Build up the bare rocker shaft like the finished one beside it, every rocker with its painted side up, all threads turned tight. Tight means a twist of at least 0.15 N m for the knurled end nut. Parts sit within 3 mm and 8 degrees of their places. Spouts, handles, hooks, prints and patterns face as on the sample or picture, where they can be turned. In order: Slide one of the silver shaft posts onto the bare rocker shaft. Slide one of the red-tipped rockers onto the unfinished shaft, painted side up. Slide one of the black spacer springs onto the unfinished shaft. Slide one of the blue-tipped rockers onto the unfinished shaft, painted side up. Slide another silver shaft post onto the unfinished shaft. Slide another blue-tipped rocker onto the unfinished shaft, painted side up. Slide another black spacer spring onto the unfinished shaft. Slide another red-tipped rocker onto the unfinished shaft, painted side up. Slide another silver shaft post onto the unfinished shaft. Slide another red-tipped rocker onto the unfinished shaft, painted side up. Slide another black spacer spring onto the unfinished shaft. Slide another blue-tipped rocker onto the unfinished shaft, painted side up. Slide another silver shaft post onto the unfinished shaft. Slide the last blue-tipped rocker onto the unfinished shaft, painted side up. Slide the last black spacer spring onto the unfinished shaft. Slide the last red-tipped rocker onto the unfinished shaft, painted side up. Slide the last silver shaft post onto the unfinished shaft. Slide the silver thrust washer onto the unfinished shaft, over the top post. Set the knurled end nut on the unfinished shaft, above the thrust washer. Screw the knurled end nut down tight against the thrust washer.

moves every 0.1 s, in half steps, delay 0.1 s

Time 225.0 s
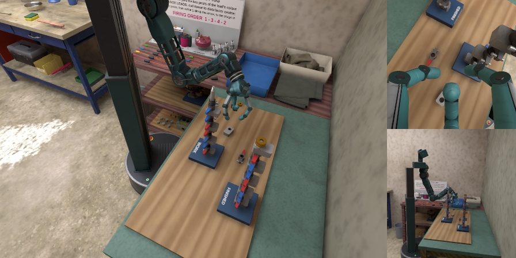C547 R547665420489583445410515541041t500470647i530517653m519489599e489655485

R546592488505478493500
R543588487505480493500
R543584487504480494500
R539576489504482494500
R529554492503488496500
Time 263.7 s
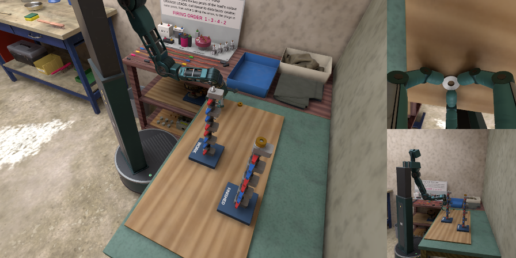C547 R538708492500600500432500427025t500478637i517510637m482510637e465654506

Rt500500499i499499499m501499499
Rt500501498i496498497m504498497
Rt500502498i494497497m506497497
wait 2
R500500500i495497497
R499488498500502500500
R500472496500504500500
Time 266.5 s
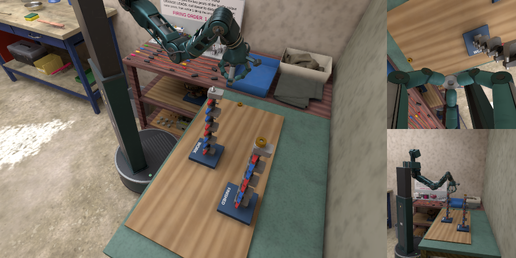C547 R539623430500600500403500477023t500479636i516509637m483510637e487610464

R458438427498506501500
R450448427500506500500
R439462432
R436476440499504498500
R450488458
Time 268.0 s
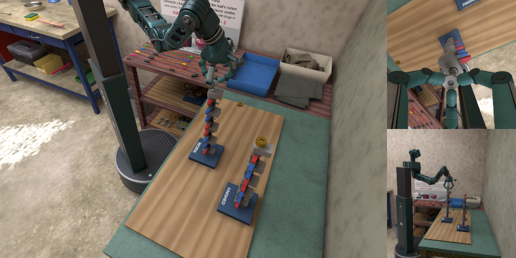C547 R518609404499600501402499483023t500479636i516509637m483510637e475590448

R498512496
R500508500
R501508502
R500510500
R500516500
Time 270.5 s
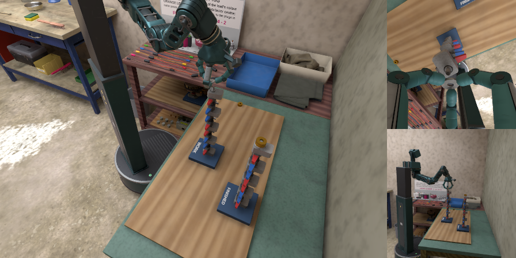C547 R516608404499600501402499483022t500479636i515509636m483510637e474589447

hold
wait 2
R509500495503500501500
R516500492504500503500
R516506492502500504500m507496495
R511510495502500504500
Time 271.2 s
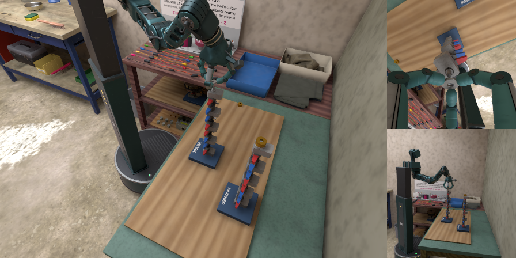C547 R517608403498600503402498483022t500479636i515509636m483510637e474586447

R505510497
R502508499
R498510501
R498510501
R500516500
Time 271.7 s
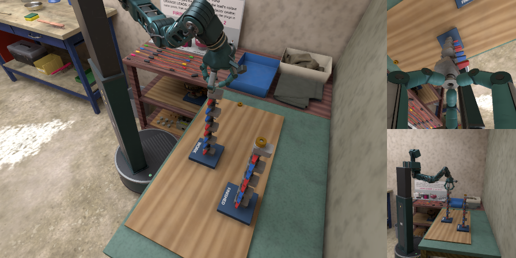C547 R519611402496600503402497483022t500479636i515509636m483510637e475585447

R500518500
R500518500
R502518499
hold
hold
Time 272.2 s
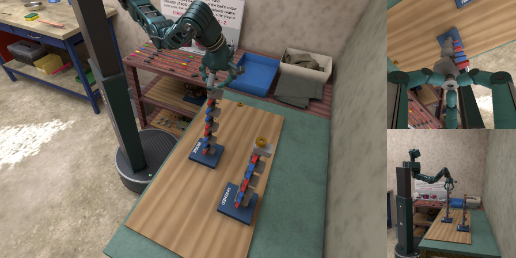C547 R518612402497600503402497483023t500479635i515509636m482510635e475587447

R504504498
R504494498
R504484498
R502476499
R498482501
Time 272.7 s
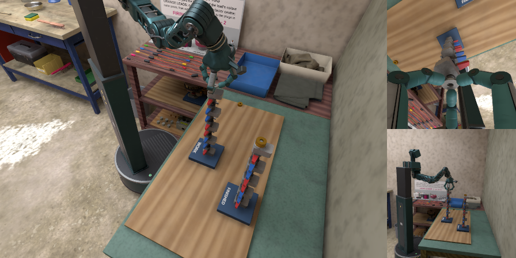C547 R519611402496600504402497483023t500479636i515509636m483510636e475585447

R496492502
hold
hold
R499492503
R497486508
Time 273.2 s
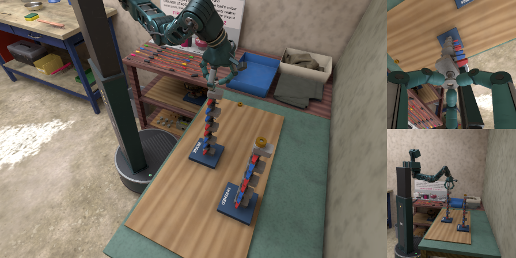C547 R519609402496600503402497483023t500479636i515509636m483510636e475583447

R498494514
R500506518
R501508511
R502504504
hold
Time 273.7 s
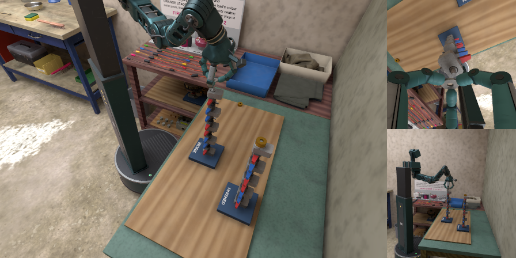C547 R518608405496600503402497483023t500479636i515509636m483510636e476586447

hold
R500500491
R503500483t500502500i496498498m506495495
R501506484i496498498m506495495
R500512491i496498498m506495495
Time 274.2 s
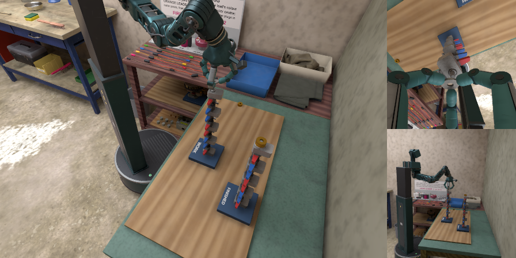C547 R519608403496600504402497483023t500479636i515509636m483510636e475584447

R500512496i496498498m506495495
R499508498i496498498m506495495
R500508500i496499498m506495495
R501510502m506495495
R501516502m506495495
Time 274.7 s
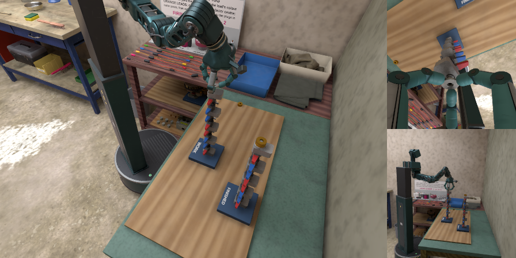C547 R519611401496600504402497483023t500479637i515509636m483510636e475584447

R500518500m506495495
R500518500t500503499m506495497
Rm506495498
Rm505495499
Rm505495499
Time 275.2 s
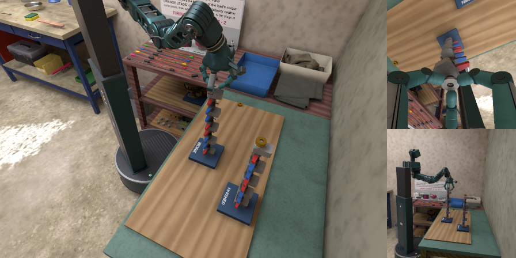C547 R519612402497600503402497483024t500478637i516509636m483510634e475586447

Rm505495499
R502504499m505495499
R502494499t500503498m505495499
R502484499m505495498
R500478500t500503498m506495496
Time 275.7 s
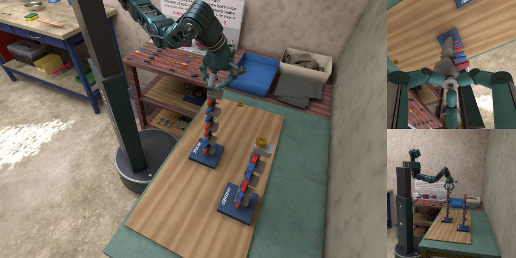C547 R519612402496600503402497483023t500479637i516509636m483510636e475585447

R498482501i496498498m506495496
R498492501m506495496
Rm506495496
Ri496498498m506495496
R500498500i496498498m506495496
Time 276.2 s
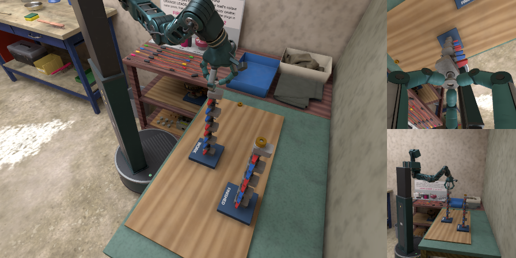C547 R519608402496600503402497483023t500479636i516509636m483510637e475582447

R498492505i496498498m506495495
R496486509i496498498m506495495
R496494511i496498498m506495495
R496506511i496498498m505495495
Ri496498498m505495495
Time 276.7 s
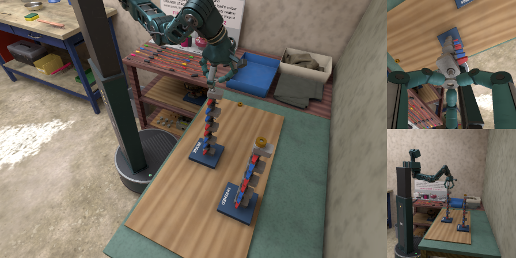C547 R518607403496600503402497483022t500479636i516509636m483510637e475583447

Ri496498498m505495495
R500500500i496498498m505495495
Ri496498498m505495495
R500500500i496498498m505495496
R504502494i496498498m505495496
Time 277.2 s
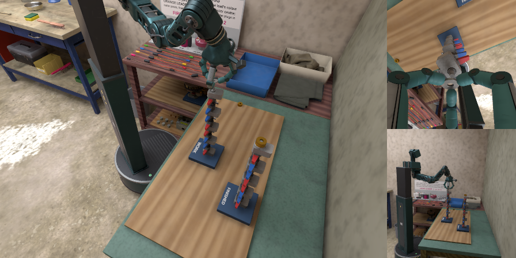C547 R518608404496600503402497483023t500479636i516509636m483510636e475585447

R506504486502500499500i496498498m506495496
R504508489i496498498m506495495
R500510496i496498498m506495495
R500510500i496498498m506495495
R500508500i496498498m506495495
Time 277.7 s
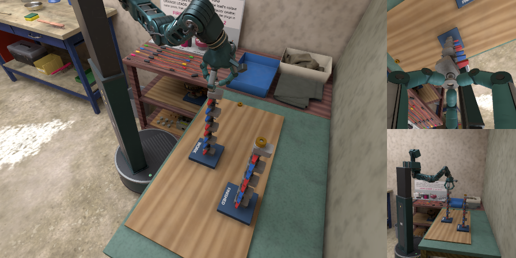C547 R519610402496600504402497483023t500479636i516509636m483510636e475583447

R501510502i496498498m506495495
R500512500i496498498m506495495
R500516500i496499498m506495495
R500518500m506495496
R500518500m505495497
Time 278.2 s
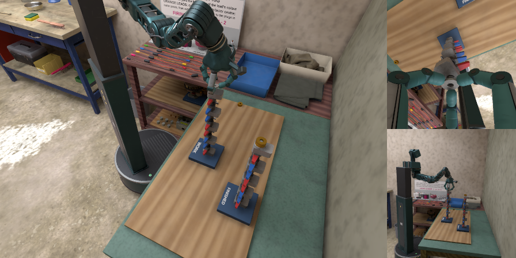C547 R519612402497600504402497483023t500479636i516509636m483510635e475585447

Rm505495498
Rm505495498
Rm505495498
Rm505495498
R502504499m505495499
R502492499m505495499
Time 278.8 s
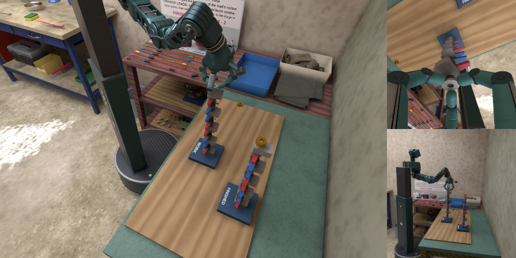C547 R519612402497600504402498483023t500479635i516509636m482510634e475586447

R503482496i496498498m505495498
R502476499i496498498m506494496
R498482501i496498498m506494495
Ri496498498m506495496
Ri496498498m505495496
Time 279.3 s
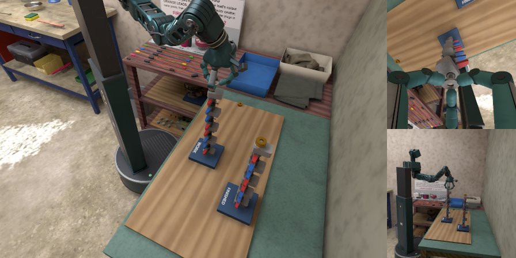C547 R519609402496600504402497483023t500479636i516509636m483510636e475582447

Ri496498498m505495496
R500500500500502500500i496498498m505495496
R500502500503508501500i496498498m505495495
R498502501508516503500i496498498m506495495
R499502503511526504500i496498498m506495495
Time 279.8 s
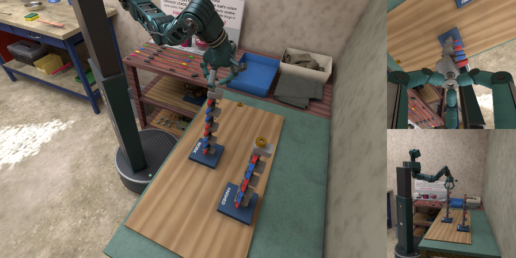C547 R519609402496600505401497485023t500479636i516509636m483510636e475582447

R498502501511530504500i496498498m505495496
R498504501513532504500i496498498m505495496
R498504501513532504500i496498498m505495496
R498504501513532504500m505495496
R496504502513532504500i496498498m505495495
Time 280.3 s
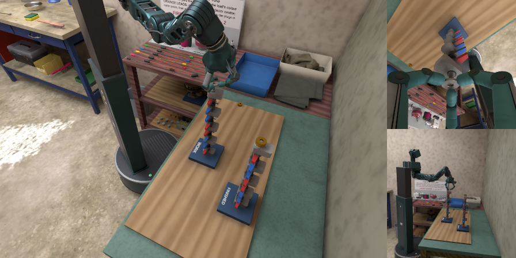C547 R519610402496598518401494512023t500479636i516509636m483510636e474580446

R496504502513532504500i496498498m505495495
R498504501513532504500i496499498m505495495
R498502501511528504500m505495496
R498502501508522503500m505495496
Rm505495496
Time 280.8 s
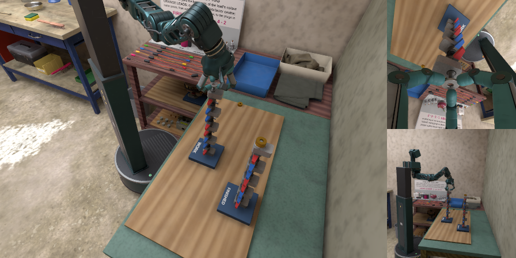C547 R518610403499595531409487539023t500479636i516509636m483510636e473579446

Rm505495496
R501498502500500500500m506495496
Rm506495496
Rm506494495
R500502500m506494495
R500504500m505495495
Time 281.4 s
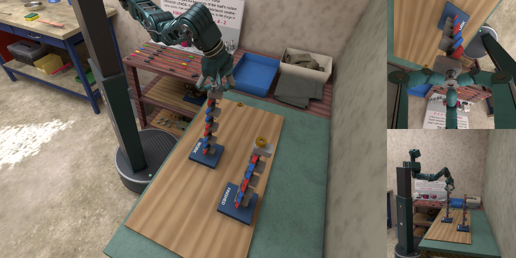C547 R518611403500594533411485543023t500479636i516509636m483510636e473579446

R500508500m505495495
R500508500m505495495
R498506501i496499499m505495496
R498504501i496499499m506495496
Ri496499499m506495496
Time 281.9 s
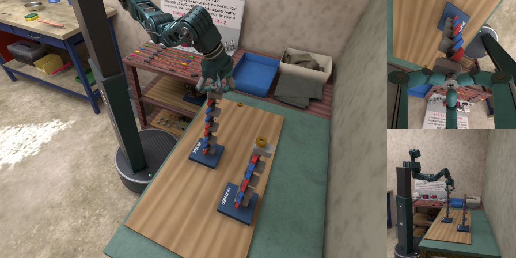C547 R518612403500594533411485543023t500479636i516509636m483510636e473580446

R500502500i496499498m506495495
Ri496499498m506495495
Ri496499498m506495495
Ri496499498m506495495
R500502500i496499498m506495495
R500504500i496499498m506495495
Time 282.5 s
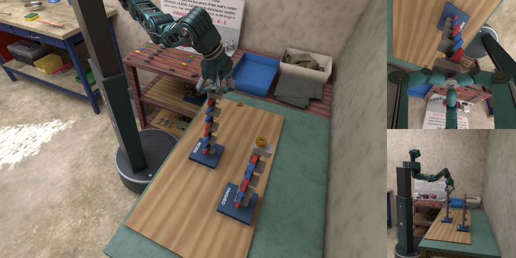C547 R518613403500594533411485543023t500479636i516509636m483510636e473581446

R500506500494500501500i496499498m506495495
R500504500487500500500i496499498m506495495
R500504500487500500500i496499498m506495495
R500504500488500499500i496499498m506495495
R500504500494500501500i496499498m506495495
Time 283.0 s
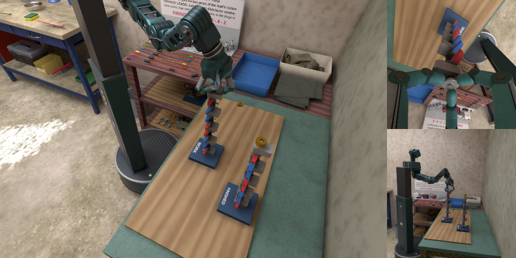C547 R518614403500597526411488544023t500479636i516509636m483510636e474587447

Rm506495495
R500500500500500500500m506495495
Rm506495495
Rm506495495
Rt500502500i497499499m504496497
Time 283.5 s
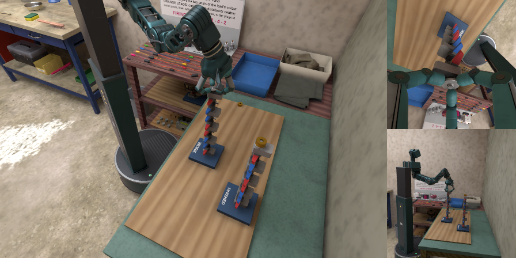C547 R518614403500597523411490544023t500479636i516509636m483510636e474590447

R500498500t500501500i499500500m502499499
Rt500499500i501500500m499500500
R500498500i501501500m499501500
R500498500t500498500i502501500m498501500
Rt500497500i502501500m497501500
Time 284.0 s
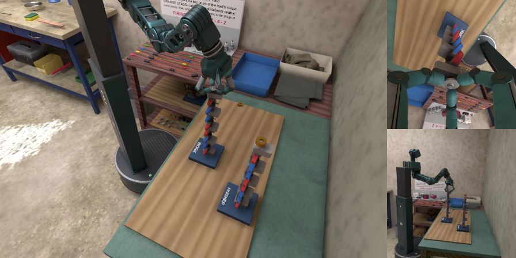C547 R518614403500597523411490544025t500478636i517510636m482510637e474590447

R500496500498500501500t500494500i506504500m495503500
R500488500492500502500t500493500i508504500m493504500
R501478502487500500500t500495500
R500476504484500499500
R499476503485500501500
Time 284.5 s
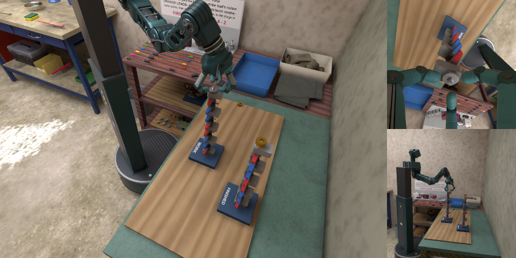C547 R518612403500598518411492545040t500471636i524514636m475514637e475590448

R498484501491500500500
hold
hold
hold
R505490506500498500500
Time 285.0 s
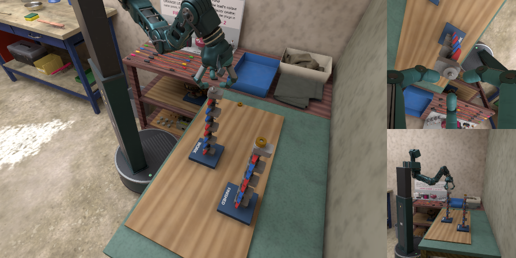C547 R518608403500599511411495545043t500470636i525515637m474515637e476592449

R511480517498496501500
R524486544498494501500
R539502568497492499500
R547528579496488500500
R546546582496484500500
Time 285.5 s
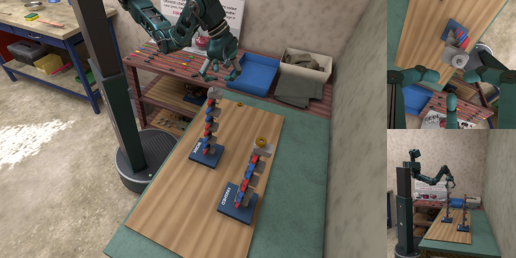C547 R523606411500600509409496541043t500470636i525515637m474515637e480594452

R542560578498484501500
R538568570498484501500
R534574568497482499500
R533576566499482498500
R533576566499482498500
